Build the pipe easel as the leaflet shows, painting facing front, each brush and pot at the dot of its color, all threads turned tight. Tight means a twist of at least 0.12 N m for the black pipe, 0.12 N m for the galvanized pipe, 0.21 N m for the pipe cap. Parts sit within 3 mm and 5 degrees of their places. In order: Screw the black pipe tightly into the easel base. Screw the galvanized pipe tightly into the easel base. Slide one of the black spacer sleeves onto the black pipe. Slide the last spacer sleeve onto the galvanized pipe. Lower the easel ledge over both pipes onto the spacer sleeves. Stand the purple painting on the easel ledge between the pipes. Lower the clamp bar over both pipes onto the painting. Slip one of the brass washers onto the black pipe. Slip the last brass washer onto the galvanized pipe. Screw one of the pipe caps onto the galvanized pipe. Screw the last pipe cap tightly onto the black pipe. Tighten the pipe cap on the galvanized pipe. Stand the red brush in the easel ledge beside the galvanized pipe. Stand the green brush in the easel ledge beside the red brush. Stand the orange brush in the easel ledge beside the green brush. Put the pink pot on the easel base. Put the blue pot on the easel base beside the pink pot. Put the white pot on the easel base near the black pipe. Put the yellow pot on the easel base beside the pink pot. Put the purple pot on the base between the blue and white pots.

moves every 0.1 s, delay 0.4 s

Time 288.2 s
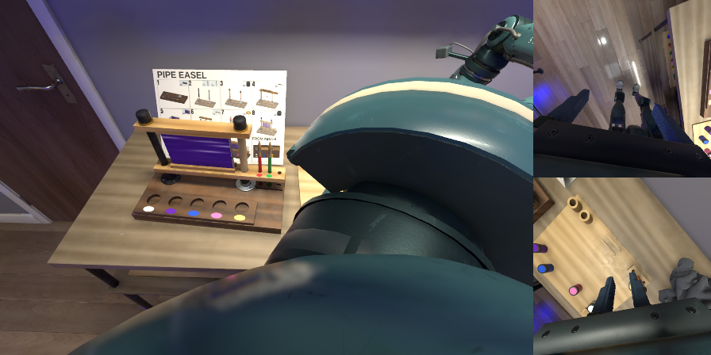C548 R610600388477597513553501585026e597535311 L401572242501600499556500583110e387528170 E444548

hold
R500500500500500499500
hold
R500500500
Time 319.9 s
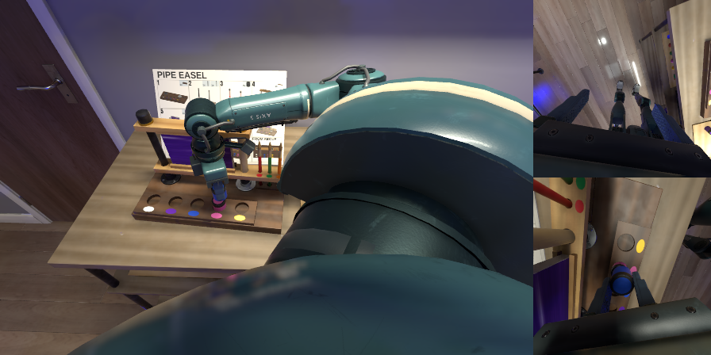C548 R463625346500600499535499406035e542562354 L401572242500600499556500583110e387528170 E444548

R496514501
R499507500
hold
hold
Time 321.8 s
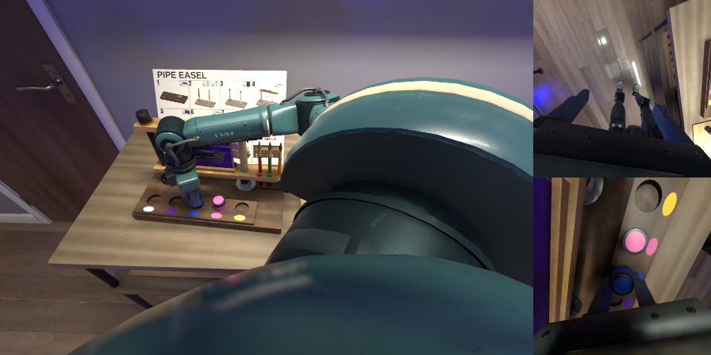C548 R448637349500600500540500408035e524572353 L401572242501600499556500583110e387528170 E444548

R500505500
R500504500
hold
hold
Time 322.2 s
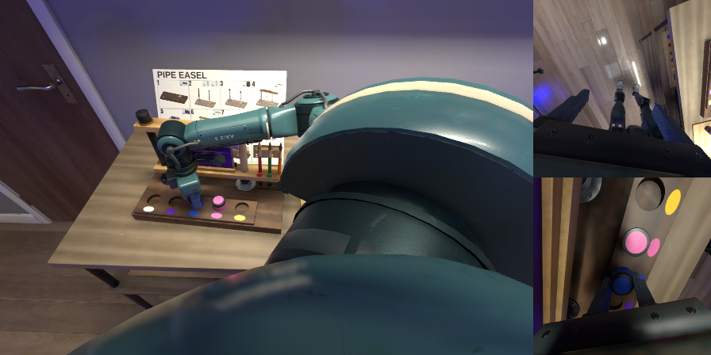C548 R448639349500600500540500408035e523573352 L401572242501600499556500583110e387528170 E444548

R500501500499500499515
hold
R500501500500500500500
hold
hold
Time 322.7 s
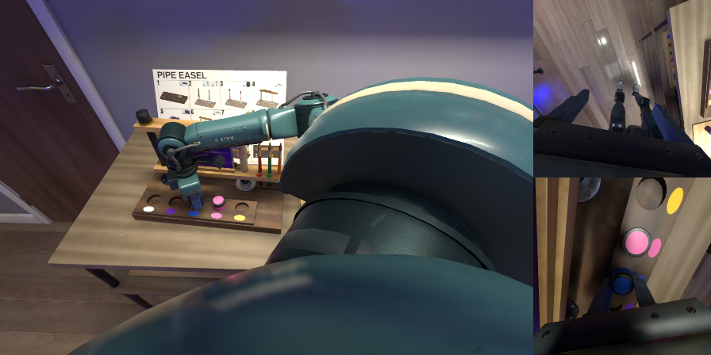C548 R448640349500600500540500408035e523573352 L401572242500600499556500583110e387528170 E444548

hold
R500490500
R500477500
R500463501
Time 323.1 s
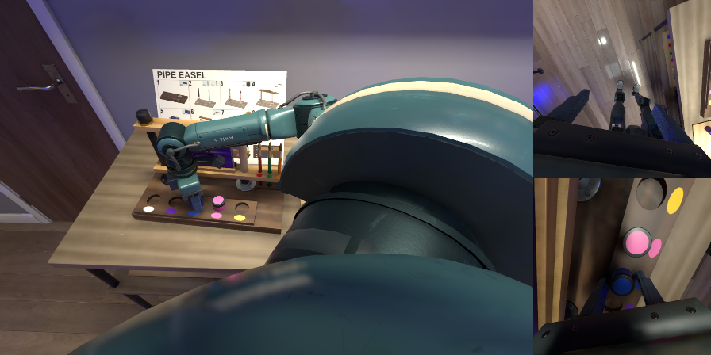C548 R448640349501600499540499408050e523574352 L401572242501600499556500583110e387528170 E444548

R502452501
R509446499
R521448498
R538460497
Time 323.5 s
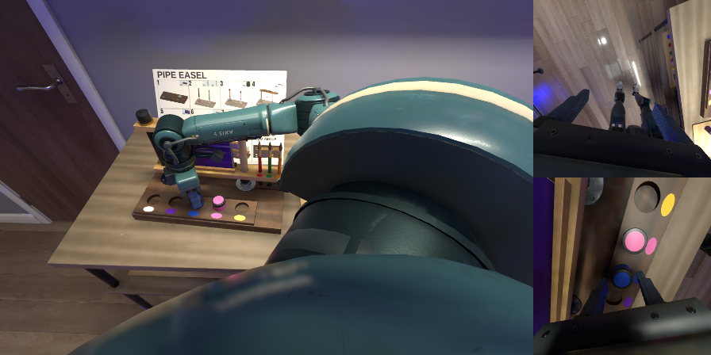C548 R448634349501600499540499408050e523572353 L401572242501600499556500583110e387528170 E444548

R552477496
R560490496499501500500
R562498495499503500500
R562501494499512499500
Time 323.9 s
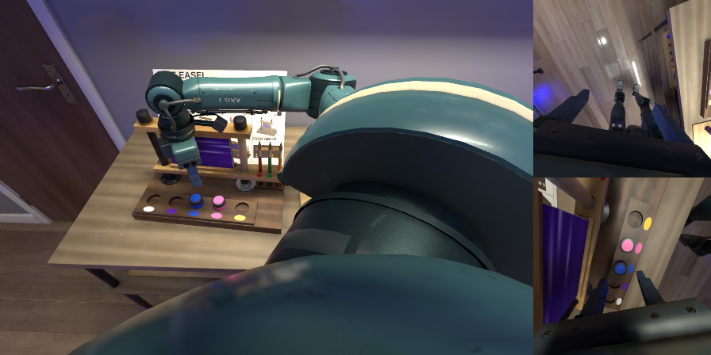C548 R455611348500600499540500408050e528563356 L401572242501600499556500583110e387528170 E444548

R562501495500522499500
R562501495500528499500
R562500494499532499500e549449458
R563500495499536499500
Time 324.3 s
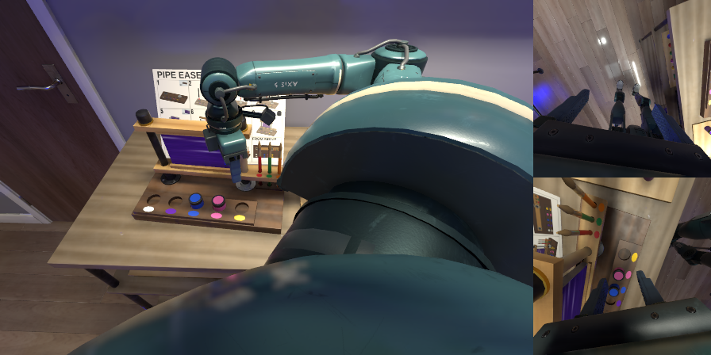C548 R481607347499600499535499406050e553552353 L401572242501600499556500583110e387528169 E444548

R561500496500537500500
R562500495500539499500
R562499495500540499500
R561500495500539499500e517474445
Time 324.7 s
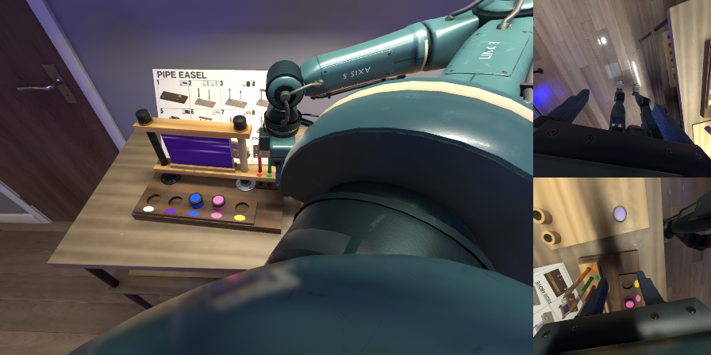C548 R508607345500600499491499400050e577530338 L401572242501600499556500583110e387528170 E444548

R561500495501539499500e512481447
R561501496501538500500e507485452
R560502495500535500500e501485462
R547503496499526500500e483469491
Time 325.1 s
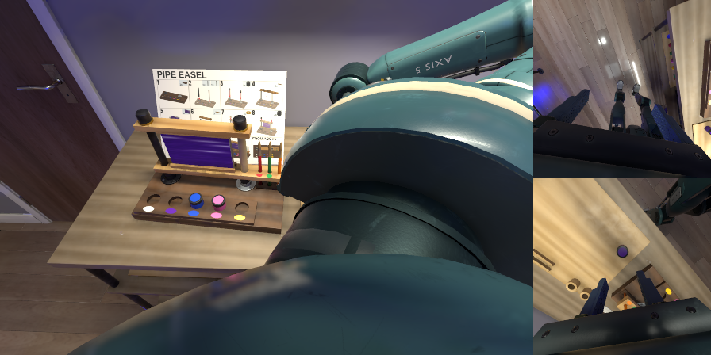C548 R536607342500600499436499423050e589511314 L401572242501600499556500583110e387528170 E444548

R535503498499519499500e469459515
R530503499500515498500e471468520
R531503499501514499500e483483511
R543506497501515500500e498498500
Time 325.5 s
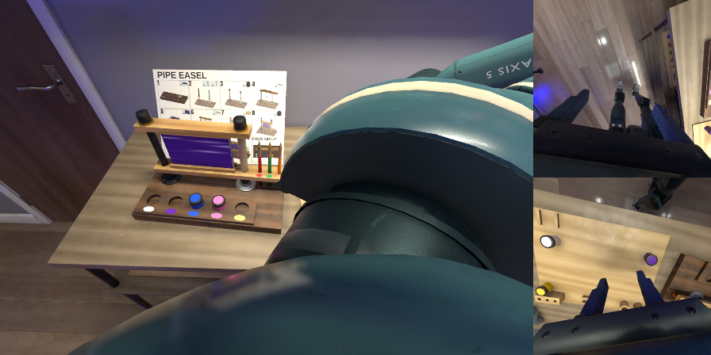C548 R562609340498600499405498468050e592504293 L401572242501600499556500583110e387528170 E444548

R555510495500515500500e509509495
R558515495500510500500e512514500
R557519495e512518507
R551525496e516525506
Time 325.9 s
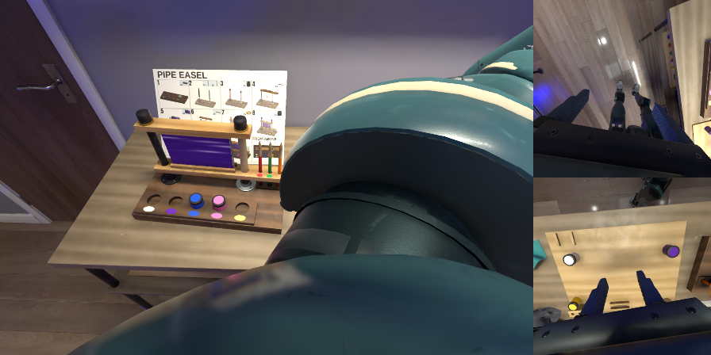C548 R577610339500600500400499492050e582491298 L401572242501600499556500583110e387528169 E444548

R544530496
R531532497
R519531499
R508524500
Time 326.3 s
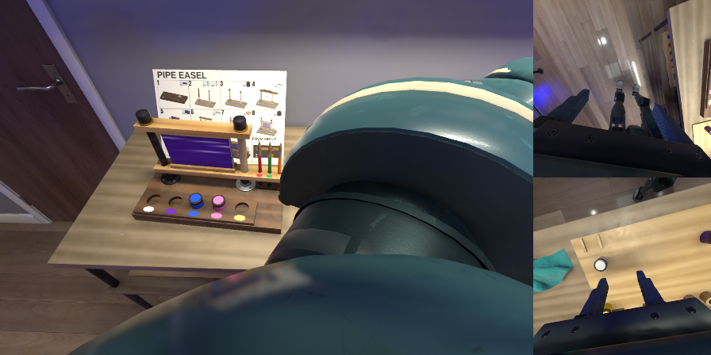C548 R602618337499600500400499504050e587497298 L401572242501600499556500583110e387528169 E444548

R502516500
R500508500
R500503500
hold
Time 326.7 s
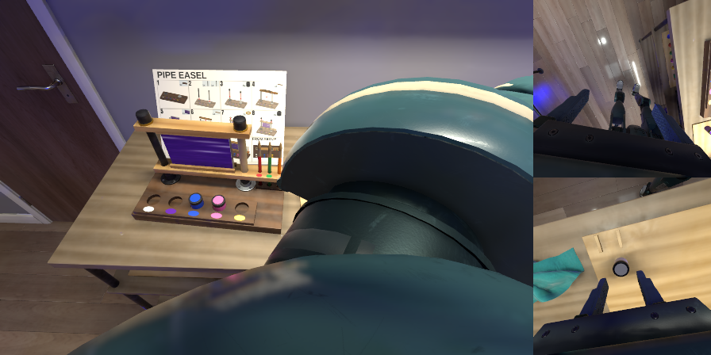C548 R614631336499600500400499503050e595511299 L401572242501600499556500583110e387528169 E444548

hold
hold
hold
hold
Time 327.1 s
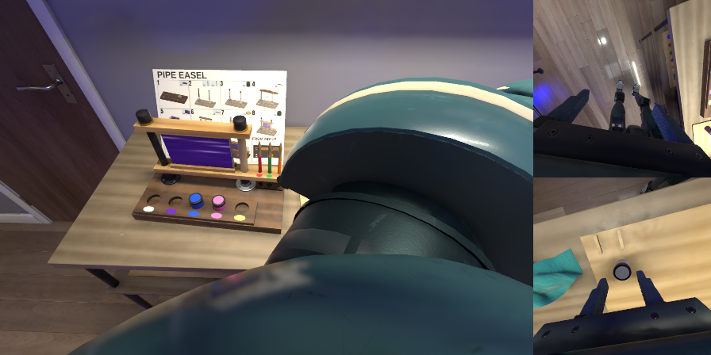C548 R614634336500600500400500503050e596515301 L401572242501600499556500583110e387528170 E444548

R500508500
R500518500
R500523501
R500523501500500499500
R500518500
R500512500
R501506500
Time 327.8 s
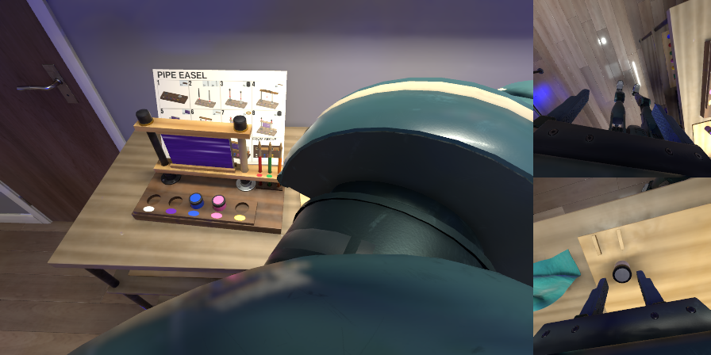C548 R614638336500600500400500503050e596518302 L401572242501600499556500583110e387528170 E444548

hold
hold
hold
R499500500500500500460
